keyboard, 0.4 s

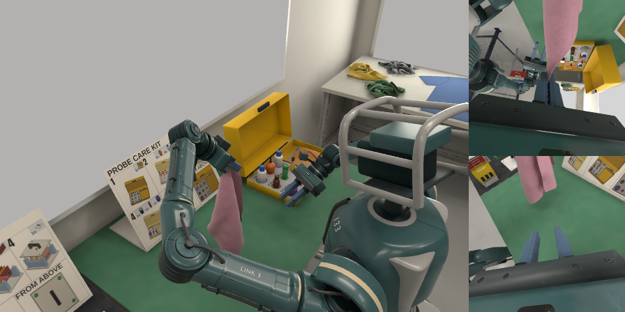R 170 795 930, -73 59 -33, -42 -1 91, 28. L 5 605 849, 58 71 40, -55 -1 83, 2. Base. Camera 1753, 0 56 83, 100 0 0

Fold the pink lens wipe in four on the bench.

R> a36 r7 s8 i1 e10 l3 L> x2
